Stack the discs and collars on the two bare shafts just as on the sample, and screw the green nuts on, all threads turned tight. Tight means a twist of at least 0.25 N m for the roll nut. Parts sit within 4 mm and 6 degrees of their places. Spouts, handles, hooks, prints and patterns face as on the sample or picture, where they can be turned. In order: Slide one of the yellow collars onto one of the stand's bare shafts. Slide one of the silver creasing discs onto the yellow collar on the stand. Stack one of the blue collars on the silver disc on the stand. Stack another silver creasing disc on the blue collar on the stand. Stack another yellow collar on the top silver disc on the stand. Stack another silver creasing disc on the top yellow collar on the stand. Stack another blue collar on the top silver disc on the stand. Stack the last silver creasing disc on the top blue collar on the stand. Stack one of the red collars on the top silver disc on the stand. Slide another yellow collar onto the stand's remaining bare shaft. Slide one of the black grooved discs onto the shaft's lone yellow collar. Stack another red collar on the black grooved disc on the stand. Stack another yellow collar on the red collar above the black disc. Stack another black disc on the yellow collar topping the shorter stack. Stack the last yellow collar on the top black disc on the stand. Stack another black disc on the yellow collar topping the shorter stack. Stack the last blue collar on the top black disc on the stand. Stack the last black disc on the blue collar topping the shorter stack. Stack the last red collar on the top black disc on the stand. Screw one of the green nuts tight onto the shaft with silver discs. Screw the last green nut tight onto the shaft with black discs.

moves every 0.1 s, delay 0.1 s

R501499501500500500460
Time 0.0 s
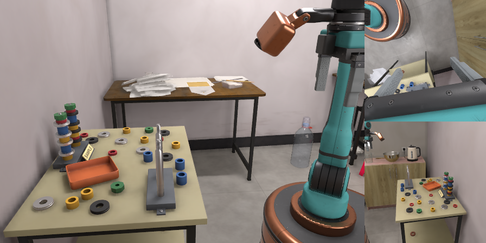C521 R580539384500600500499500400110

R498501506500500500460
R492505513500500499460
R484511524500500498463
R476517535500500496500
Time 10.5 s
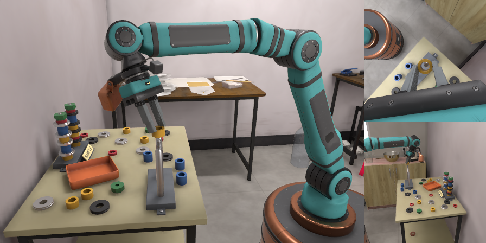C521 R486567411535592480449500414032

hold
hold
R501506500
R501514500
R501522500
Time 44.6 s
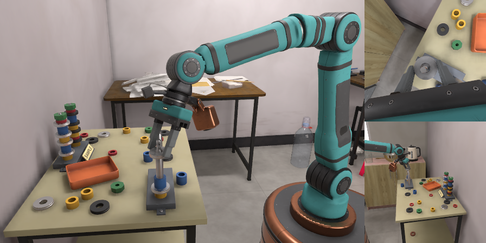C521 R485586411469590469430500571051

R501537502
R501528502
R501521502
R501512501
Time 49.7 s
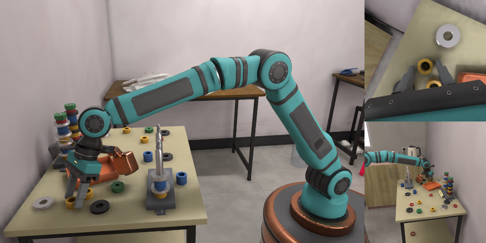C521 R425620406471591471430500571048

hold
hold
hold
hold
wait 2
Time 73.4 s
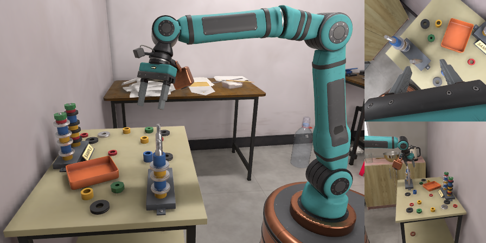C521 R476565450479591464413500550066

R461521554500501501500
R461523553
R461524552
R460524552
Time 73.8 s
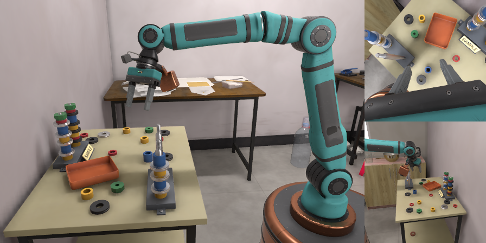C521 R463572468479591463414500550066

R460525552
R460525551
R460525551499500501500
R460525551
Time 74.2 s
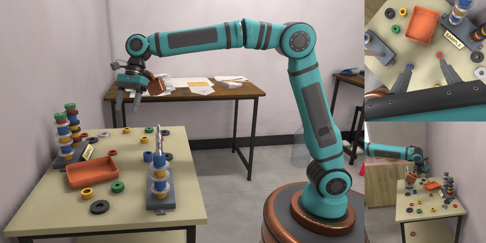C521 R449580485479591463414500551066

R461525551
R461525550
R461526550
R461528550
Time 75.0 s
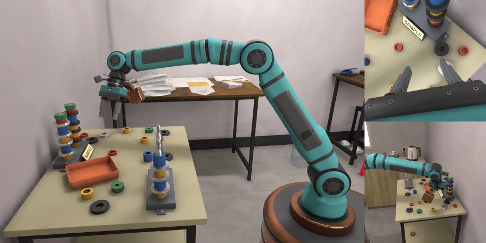C521 R423598517478590462414500550066

R477526529
R485521519
R491516512
R496509505
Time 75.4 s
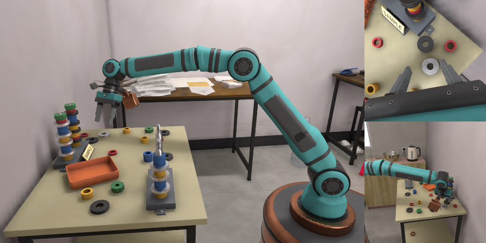C521 R416607527478590462414500550066

R499505502
R500502500
hold
hold
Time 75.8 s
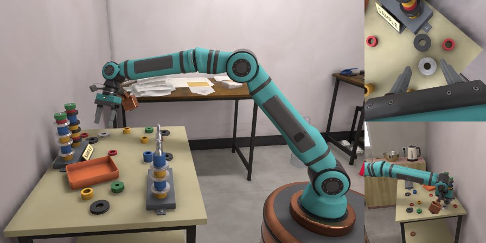C521 R415609528478590463414500551066

hold
hold
hold
R501498497
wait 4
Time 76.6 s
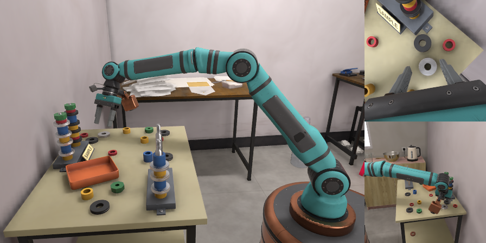C521 R415609528478590463414500551066

R500508500
R500518501
R500526501499500500500
R500526501
R501520500
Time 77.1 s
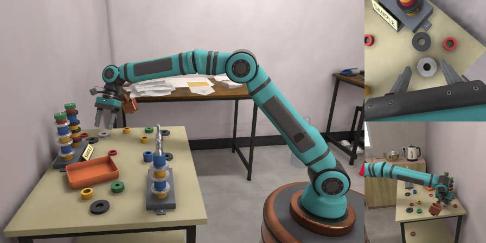C521 R415614528478590462414500550066

R501513500
R501507499
R501504499
hold
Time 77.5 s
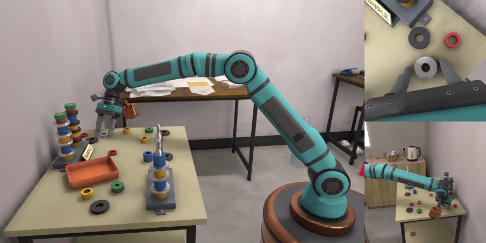C521 R414620528478590462414500551066

hold
hold
R501498499501500500475
hold
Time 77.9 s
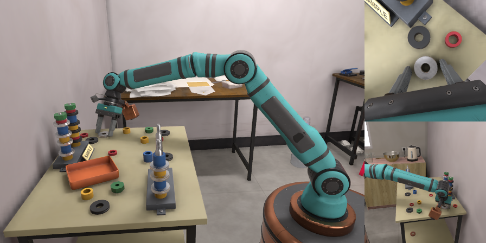C521 R415621528478590462414500551065

hold
hold
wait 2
R502489498
R505479494
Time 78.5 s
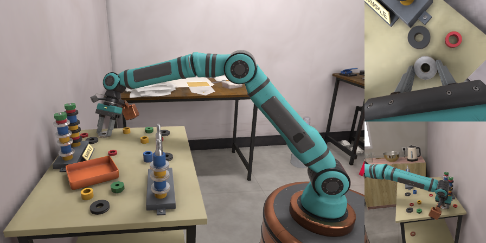C521 R415621528478590462414500551050

R512469481
R521465467500500501500
R528465455
R532466449
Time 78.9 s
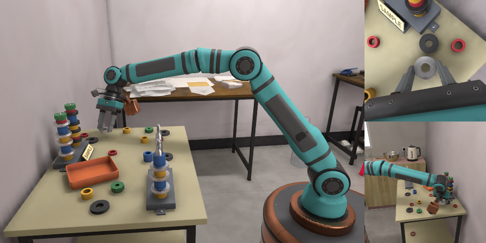C521 R418612521478590462414500551050

R533468446
R534469445
R534470445
R535470445
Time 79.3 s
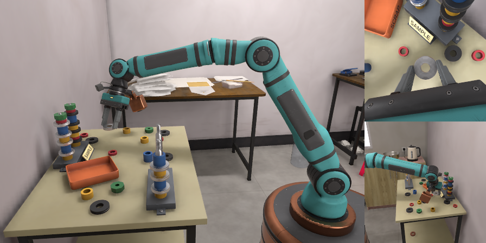C521 R429602504477590463414499551050

R535471444
R535471444
R535472444
R535471444
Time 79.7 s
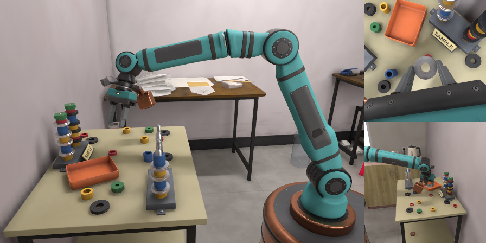C521 R440593486477590463414499551050

R535471445
R535472445
R535472444
R535472444
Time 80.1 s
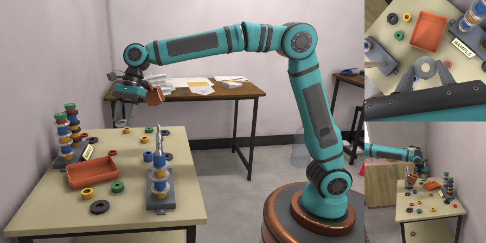C521 R451584468477590463414499551050

R535472444
R535473444
R535475444
R536476443
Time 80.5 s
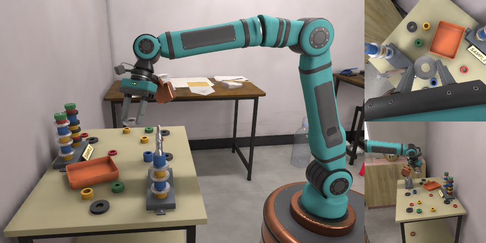C521 R462576449477590463414499551050

R536478443
R536480443
R536484444
R534489446
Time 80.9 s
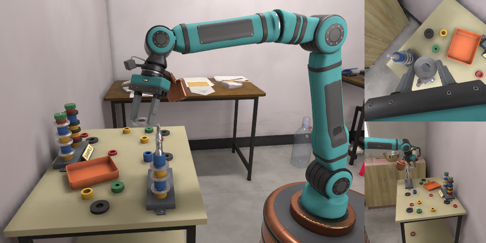C521 R474569430477590463414499551050

R531495452
R526499459
R520502470
R515504479
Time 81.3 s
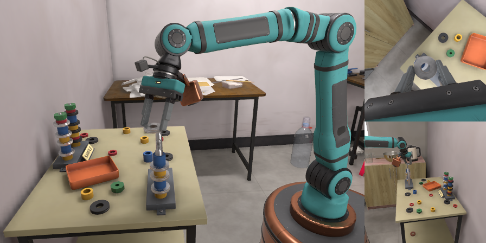C521 R483568415477590463414499551050

R509503489
hold
hold
hold
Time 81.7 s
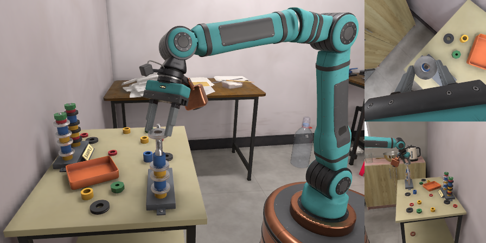C521 R486570410478590462414500551050

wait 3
R501498502
hold
hold
R501498502
hold
hold
R501506501
R501514501
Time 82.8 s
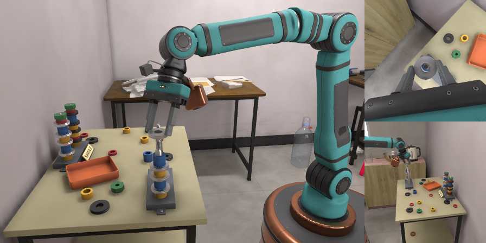C521 R486570411478590462414500551050

R501521500
R501524501
R501524501
R501522501
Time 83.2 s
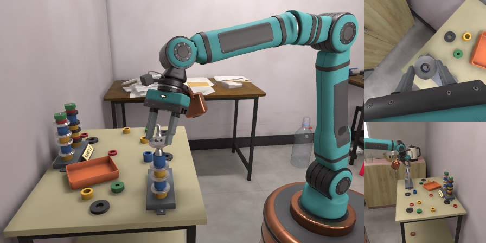C521 R486577411478590462414500550050

R501516501
R501510501
R501505501
R501502501500500500514
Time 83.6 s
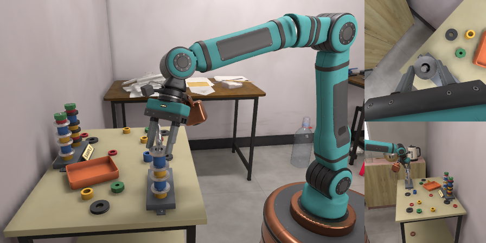C521 R486583411478590462414500551050

hold
hold
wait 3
R503489506
R504478513
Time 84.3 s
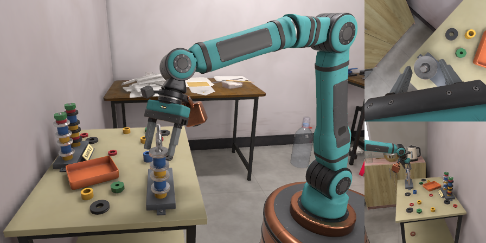C521 R486583411478590462414500551064

R502466526
R497460537500500500484
R487462548
R477469555
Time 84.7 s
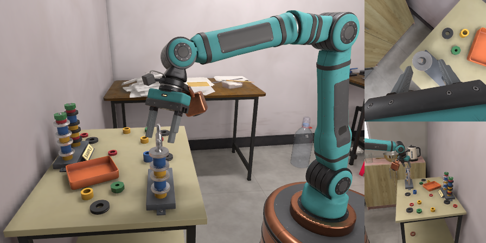C521 R486575417478590462414500550050

R468481559
R462491560
R458499559
R456504558
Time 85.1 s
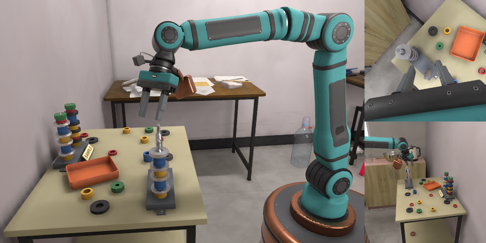C521 R477567435478590462414500550048

R455509556
R454512555
R453514553501501500500
R453516553
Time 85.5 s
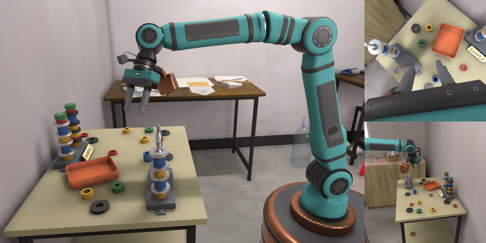C521 R462570454478590462414500550048

R453516553
R453516553
R453516552
R452517552
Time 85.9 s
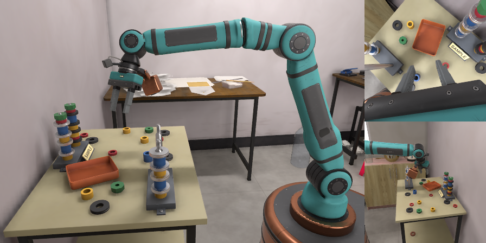C521 R446575471478590463414500551048

R452517552
R453517552501500500500
R453517552
R453517551
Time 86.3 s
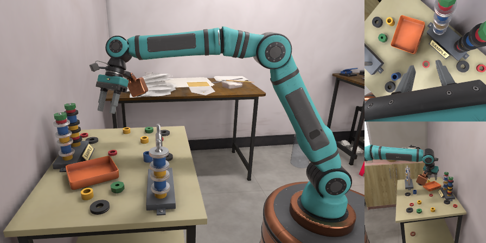C521 R430581488479590463414500551048

R453519551
R453520551
R454523550
R455526549
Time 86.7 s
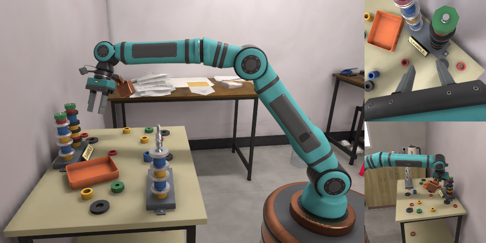C521 R414587505479591464414500550048

R458530546
R462533542
R469534533
R477533525
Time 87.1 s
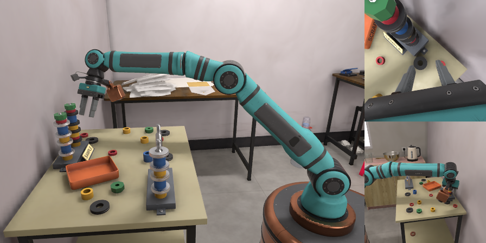C521 R400597520479591464414500550048

R486528515
R493521508501500500500
R497513503
R500506501
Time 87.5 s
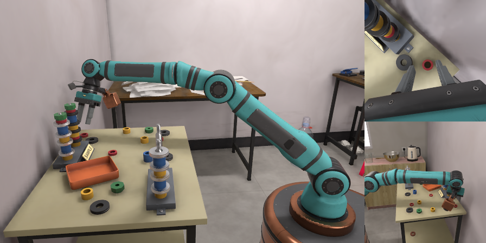C521 R394607527479591464414500550048

hold
R501500499
hold
hold
R501499499
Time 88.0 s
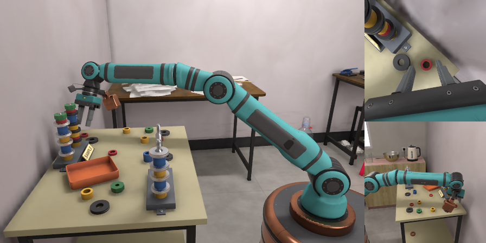C521 R393609528479591464414500550048

hold
R501499497
hold
hold
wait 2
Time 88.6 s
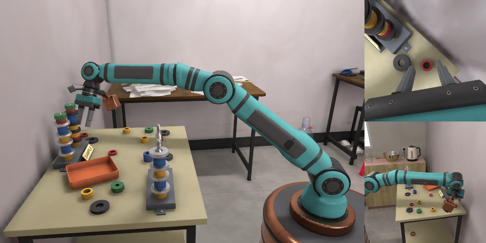C521 R393610527479591464414500550048

R501508499
R502518499
R502525499
R501525499
R501519500
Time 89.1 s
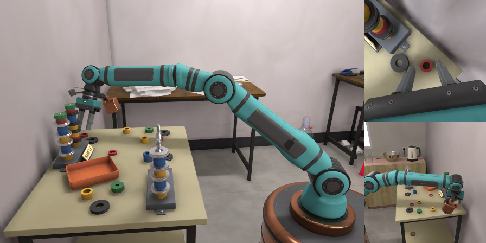C521 R393614527479591464414500550048

R501513500
R501508500
R501503499
hold
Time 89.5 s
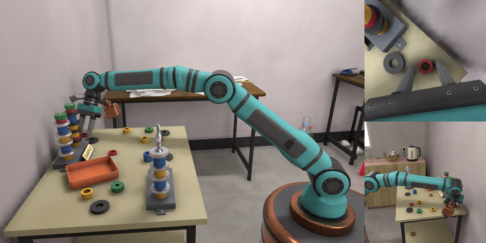C521 R393620527479591464414500550048

hold
R501499499500500500475
hold
hold
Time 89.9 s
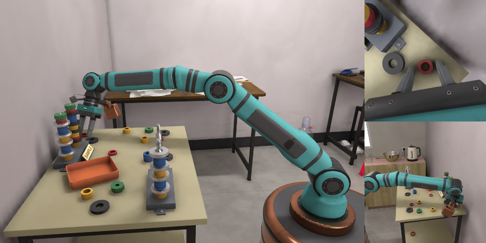C521 R393621527479591464414500550040

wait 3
R503489497
R506479493
R516469481
R526465469
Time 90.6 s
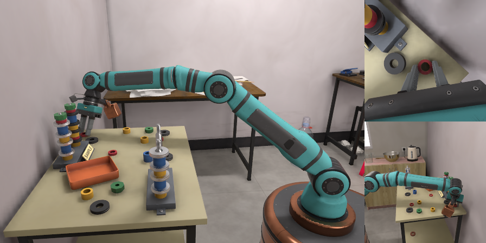C521 R394619527479591464414500550032

R535466457
R539468452
R541470450
R542471448
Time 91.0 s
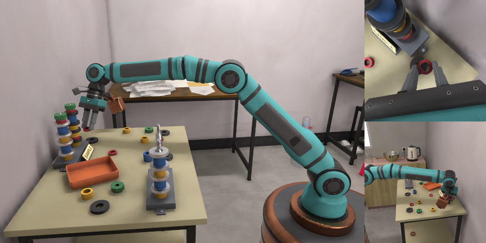C521 R403608515479591464414500551032

R542472448
R543472448
R543473448
R543473448
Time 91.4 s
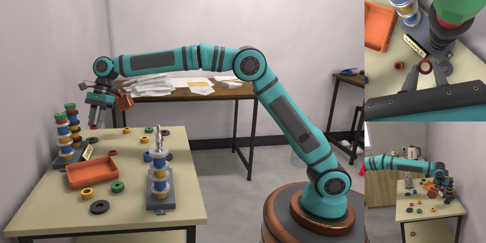C521 R416599498479591464414500551032

R543473448
R542473448
R542474448
R542474448
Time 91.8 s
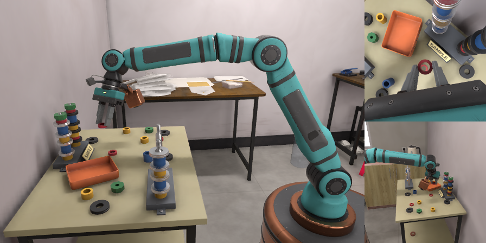C521 R430591481479591464414500551032

R543474448
R543473448
R543473448
R543473448
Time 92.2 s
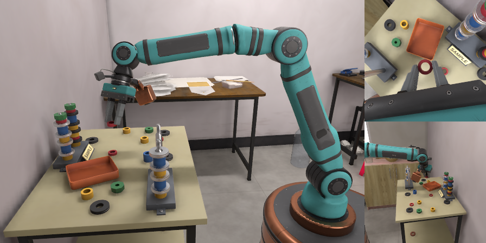C521 R444583464479591465414499551032

R543474449
R543474449
R543475448
R543476448
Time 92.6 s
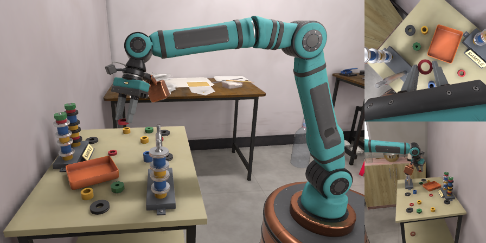C521 R457575447479591465414499551032

R543477447
R543479448
R543483448
R542488450
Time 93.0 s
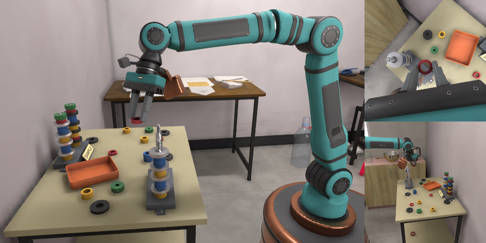C521 R471568430479591465414499551032

R537496456
R531504464
R521510476
R513513487
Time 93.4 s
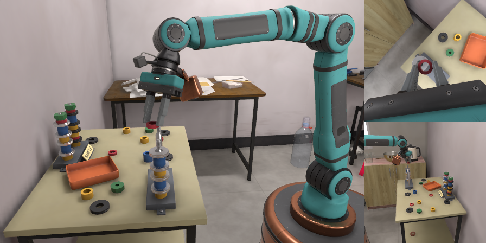C521 R483566414479591465414499551032

R506510495
hold
hold
hold
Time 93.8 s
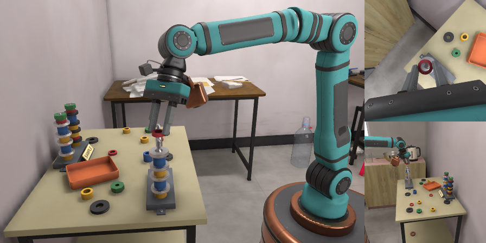C521 R486570411479591464414500551032

R501499501
hold
R501499502
R501499503
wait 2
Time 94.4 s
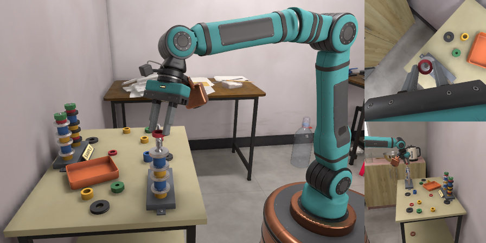C521 R486570411479591464414500550032

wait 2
R500505500
R500511500
R500518500
R500520500
